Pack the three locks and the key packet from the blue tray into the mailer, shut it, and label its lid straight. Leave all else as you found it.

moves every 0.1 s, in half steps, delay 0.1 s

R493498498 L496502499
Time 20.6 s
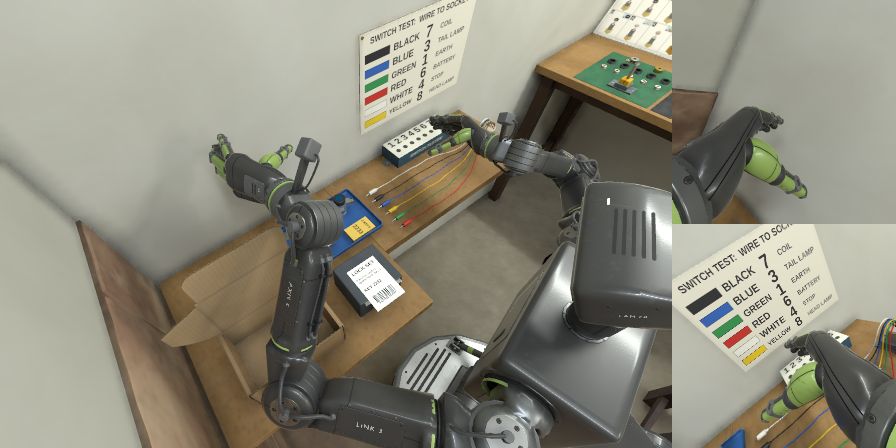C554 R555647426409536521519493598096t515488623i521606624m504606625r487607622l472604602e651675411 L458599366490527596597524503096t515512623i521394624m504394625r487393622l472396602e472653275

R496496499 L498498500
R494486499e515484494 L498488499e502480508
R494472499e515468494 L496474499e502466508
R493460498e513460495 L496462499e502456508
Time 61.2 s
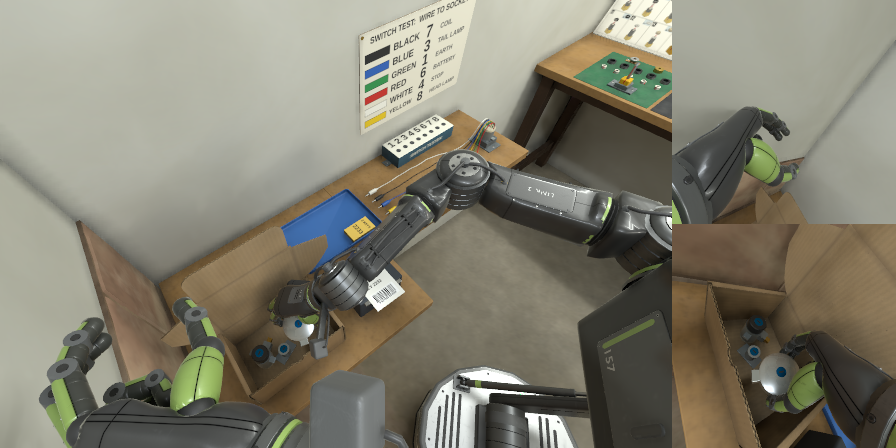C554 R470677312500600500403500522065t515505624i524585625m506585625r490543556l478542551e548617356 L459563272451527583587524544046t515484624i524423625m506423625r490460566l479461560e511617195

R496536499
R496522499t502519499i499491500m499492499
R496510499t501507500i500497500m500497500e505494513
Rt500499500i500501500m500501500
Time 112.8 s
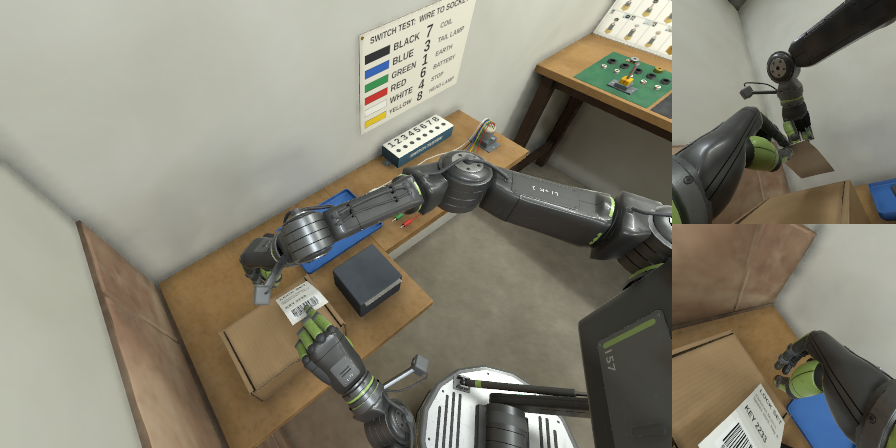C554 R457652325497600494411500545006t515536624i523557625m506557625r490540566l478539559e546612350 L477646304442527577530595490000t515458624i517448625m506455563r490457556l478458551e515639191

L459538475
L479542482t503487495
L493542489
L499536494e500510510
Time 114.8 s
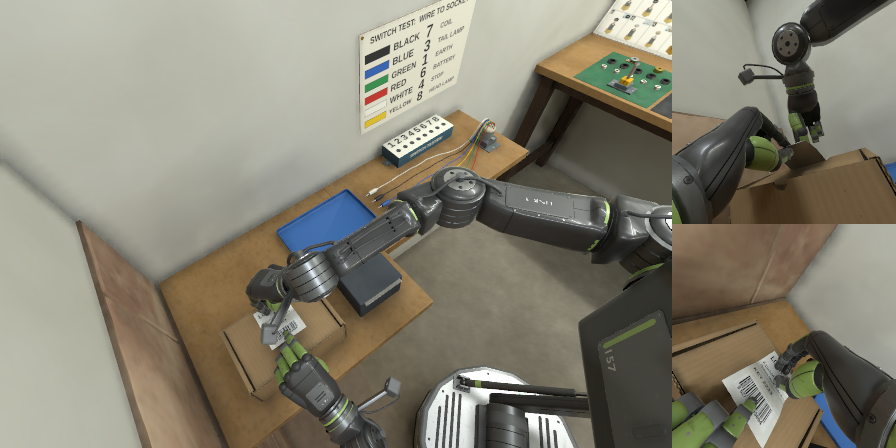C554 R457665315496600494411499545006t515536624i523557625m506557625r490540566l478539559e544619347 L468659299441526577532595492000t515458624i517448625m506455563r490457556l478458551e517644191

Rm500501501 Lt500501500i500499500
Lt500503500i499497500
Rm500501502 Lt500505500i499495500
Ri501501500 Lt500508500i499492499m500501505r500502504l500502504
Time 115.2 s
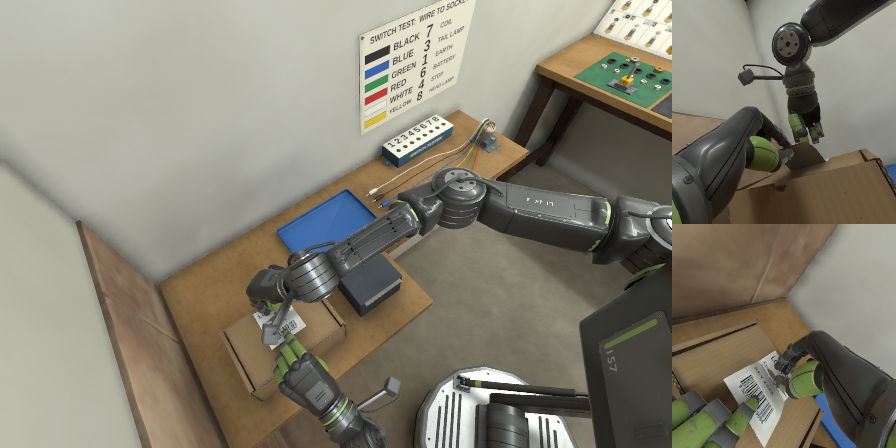C554 R457665315496600495411499545006t515536624i523557625m506557624r490540566l478539559e544619347 L468658299441526577532595492000t515459624i517447626m506455563r490457556l478458551e517644191

Rm500502502 Lt500509501i499494500m500501504l500501503
Lt501508500m500501507r500502507l501502506
Lt502506500r500500504
Rm500503503 L499502494m500499504r500500502l500500503
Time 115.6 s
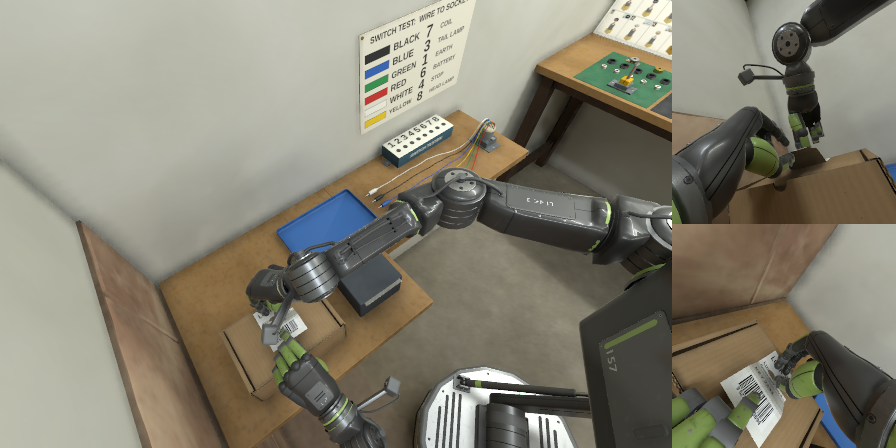C554 R457665315496600495411499545006t515536625i524558625m506556624r490540566l478539559e544619346 L467659299441526577532595492004t514467624i516440625m507456567r490459559l478460554e517644191

L503500489t502502501m500499503r500500502l500500502
L507500486t502500501r500500502l500500502
Rm500504503 L510500483m500500502
R498520499t501502499 L513500476t502495500r500500502
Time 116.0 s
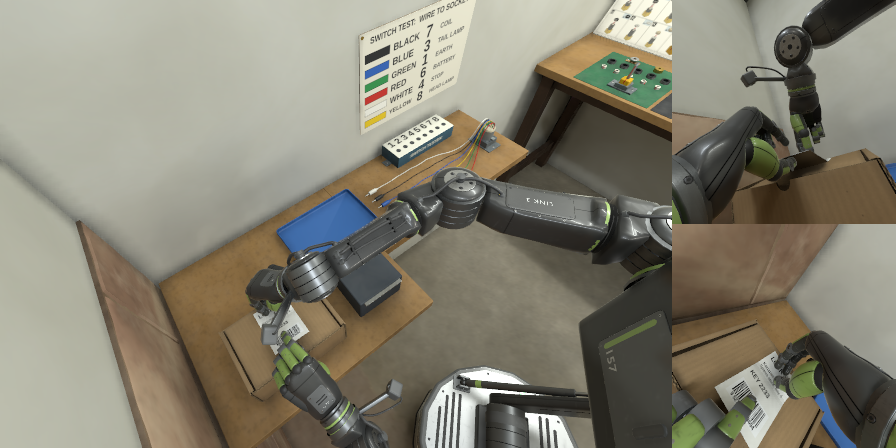C554 R457665315496600495411499545006t515535625i524558625m506555624r490540566l478539559e544619346 L469658297441526577532595492012t514474625i515439626m507456572r490459564l478461559e517644189

Rm500506503 L517498469t502500499i500493500
Ri499499500m501507504 L527498460t500503499i500492500m500501501r500501501
L538498460500498500500t499502499i500495500e512492466
Rt500499500m501508504 L548498470500492500500t498512500i499487500e510498475
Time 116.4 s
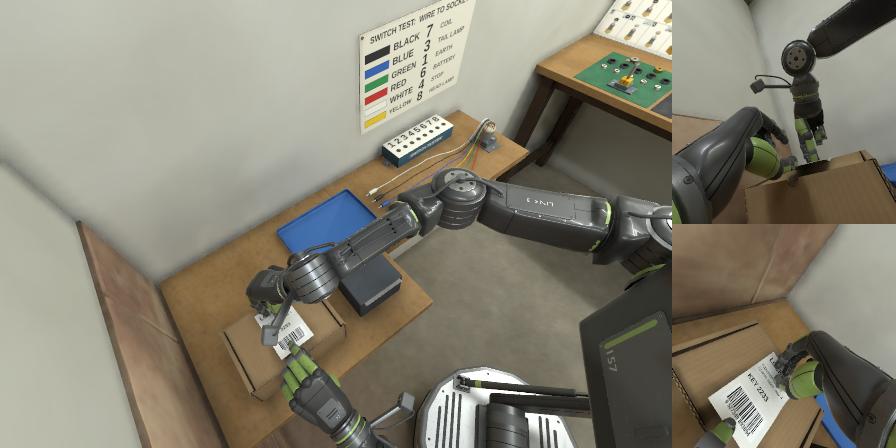C554 R457666315496600495411499545004t516537624i524558625m506554624r490540566l478539559e544619346 L474657291441526577532595492014t517474625i515434626m507456574r490459566l478461559e520643182

Rm501509504 L558498484500488498500t499518500i500481500e510512489
Rt499499501m501510505 L564500492501484498500e507524504
L565498496502480500500e505534519
Rm501511505 L564500499500480500500i500498500e501536531
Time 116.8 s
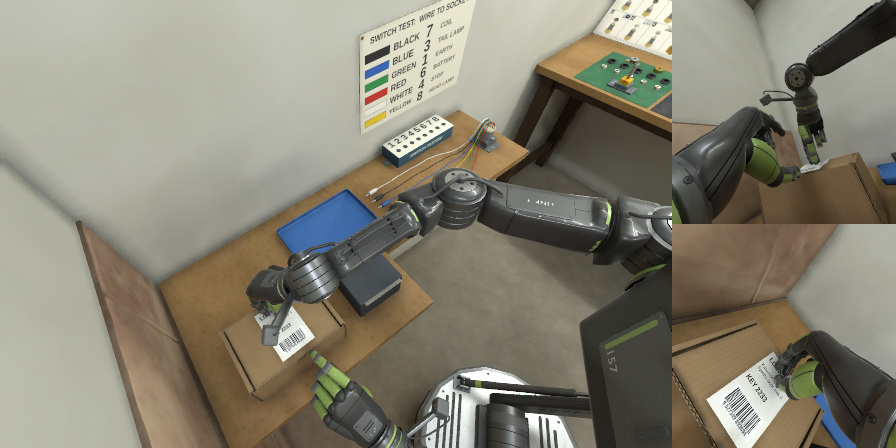C554 R457666315496600495411499545004t515537624i523557625m506554624r490540566l478539559e544619346 L485656286436527572533594494035t515487625i515418626m507457574r490460566l479461559e522645178

L556500501500484500500
Rm501512505 L531502501500490500500
hold
Rm501513505
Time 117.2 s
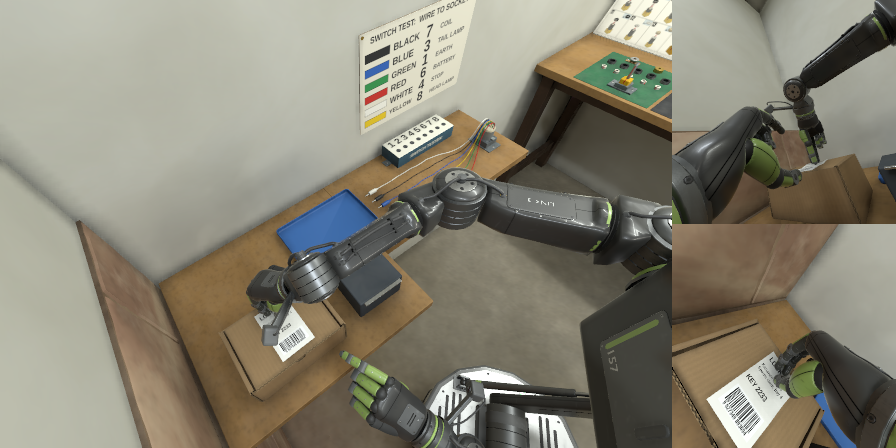C554 R458665315496600495411499545004t515537624i523557625m506555624r490540566l478539559e544619346 L499655286427527562533594499043t515493624i515414626m507457574r490460566l479461559e523651182

hold
Ri501500500m501514505 L496504499
Rt499498500
Ri501501500m500514506
Rm500514506 L496506501
Rm501515506
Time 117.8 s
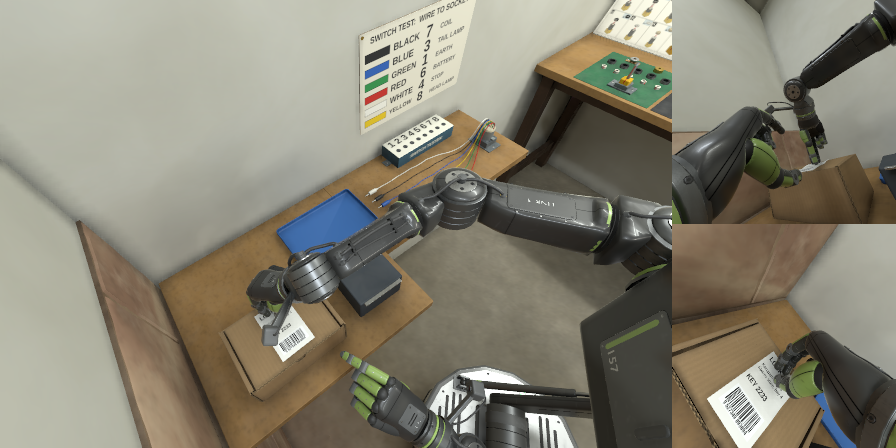C554 R458666315496600494411499545004t515537624i524557625m506556624r490540566l478539559e544619346 L499655286427526563533594499043t515493624i515414626m507457574r490460566l479461559e523651182

hold
Ri499501500m501516506
Rt500498500
R499512494i499500501m501516507
R505498480m501517507
R511494460t501503500i500499500m501503502
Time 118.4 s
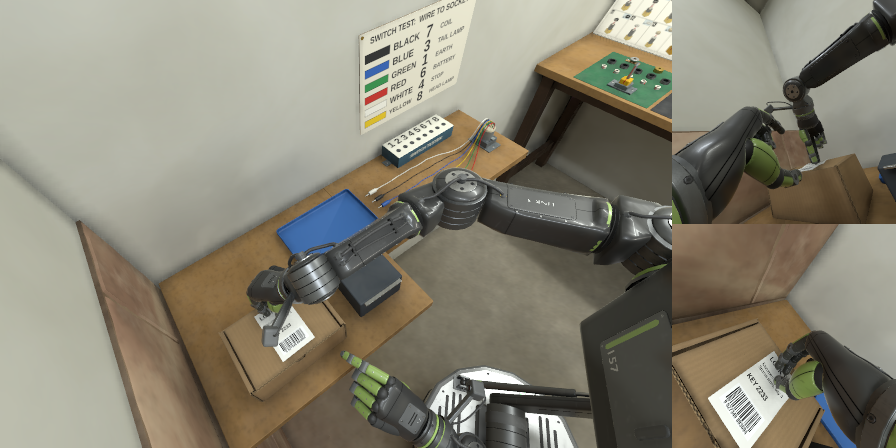C554 R458665315496600495411499545007t515536624i523558625m506557624r490540566l478539559e544619346 L499655286427526563533594499043t515493624i515414626m507457574r490460566l479461559e523651182

R514502441t500501500m500496498
R514514447t500501500
R506520474m500495498
R501512496
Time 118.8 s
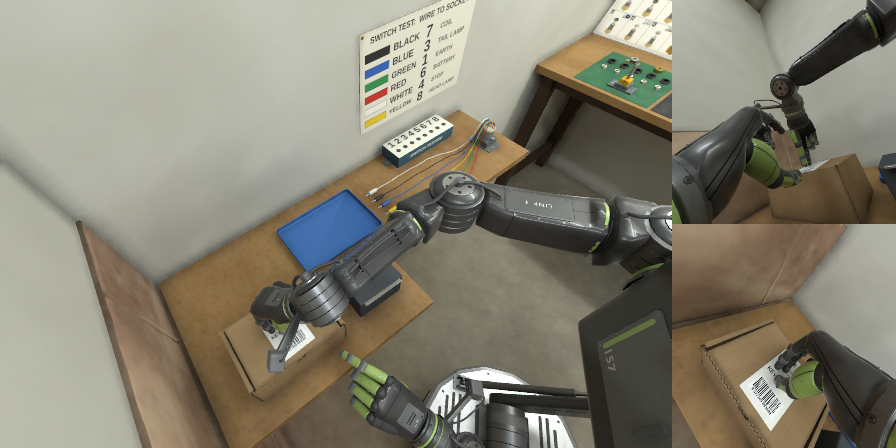C554 R461665306497600495411500545008t515536624i523557625m507561627r490540566l478539559e543619344 L499656286427527563533594499043t515493624i515414626m507457574r490460566l479461559e523651182

R503498505
R512492514m500499500
R521496519
R521508518
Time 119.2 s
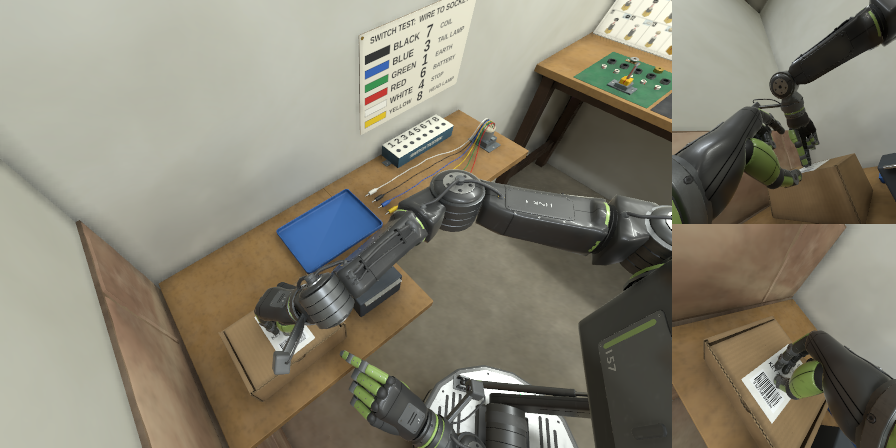C554 R464665306497600495411500545006t515536624i523557625m507557625r490540566l478539559e544619346 L499656286427527563533594499043t515493624i515414626m507457574r490460566l479461559e523651182

R509520510e515500535 L498502499
R501516498
R505496486m500501501
R514492474m500501501
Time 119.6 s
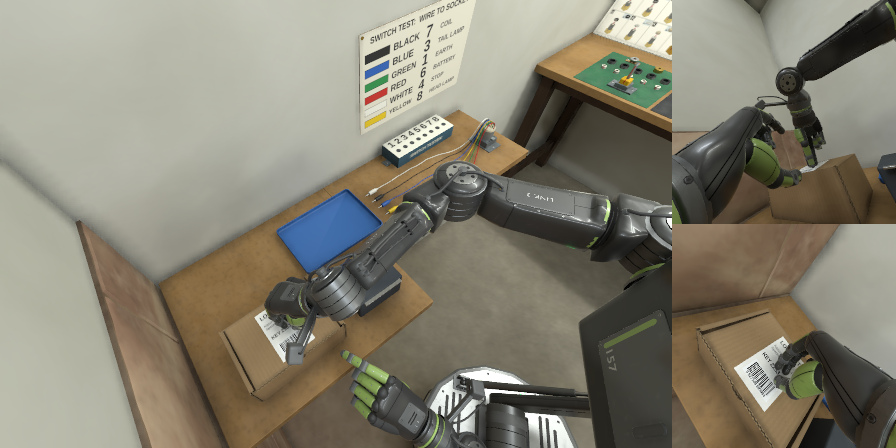C554 R467666308496600494411499545005t515536624i523557625m507556624r490540566l478539559e545619350 L499655286427526563533594499043t515493624i515414626m507457574r490460566l479461559e523651182

R525498461
R523512461
R509522479
R496514493
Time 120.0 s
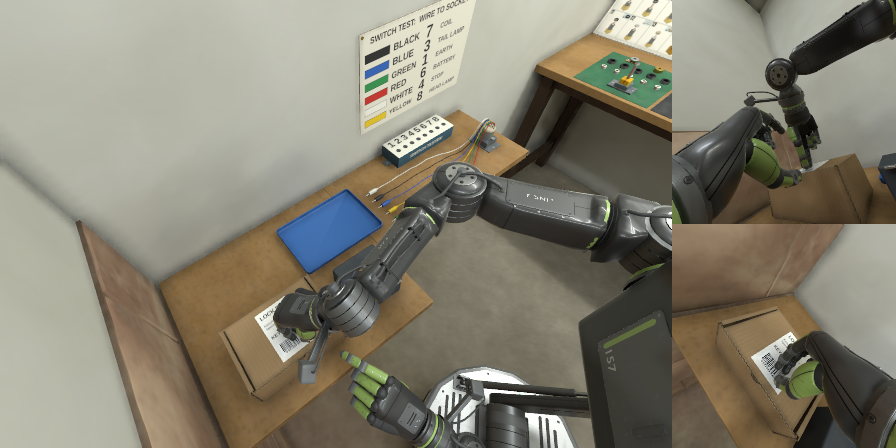C554 R473665301496600494411499545006t515536624i523557625m507557625r490540566l478539559e545619349 L499655286427526563533594499043t515493624i515414626m507457574r490460566l479461559e523651182

R490496492
R480490484
R470496477
R472510478
